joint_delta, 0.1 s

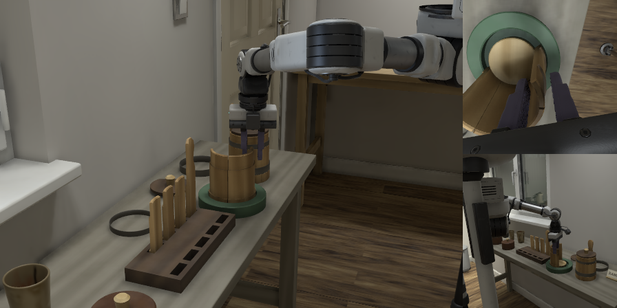R joints -66 101 101 121 -94 -75 -164, 651 49 133, 0 0 -100, -94 -34 0, 26. Torso joints 645. Base. Camera 229 1261 613, 34 -87 -35, -93 -37 0

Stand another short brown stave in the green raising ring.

R493513472501475483512500 B500500500
